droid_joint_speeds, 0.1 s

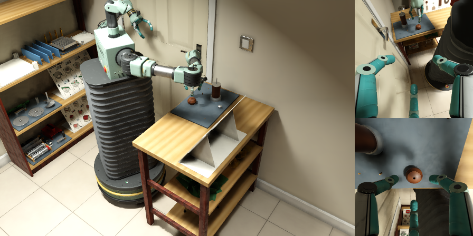R joints 90 51 -99 120 -125 100 39, 423 -237 931, 0 -1 -100, -100 1 0, 74, tips 0 -45 147, 39 23 147, -39 23 146. L joints 5 66 35 136 -92 106 -120, 302 276 1131, 26 -72 -64, -79 -54 29, 90, tips 0 53 147, 46 -26 147, -46 -26 147. Torso joints 386. Base. Camera -384 -1853 2183, 31 71 -63, 91 -41 -2

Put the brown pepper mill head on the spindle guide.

[-0.13, -0.01, -0.03, -0.02, -0.09, -0.10, 0.05, 0.48, 0.000, 0.000, 0.000, 0.000, 0.000, 0.000, 0.000, 0.000, 0.000, 0.00, 0.00, 0.00, 0.00, 0.00, 0.00, 0.00, 0.37, 0.000, 0.000, 0.000, 0.000, 0.000, 0.000, 0.000, 0.000, 0.000, 0.000, 0.000, 0.000, 0.00]
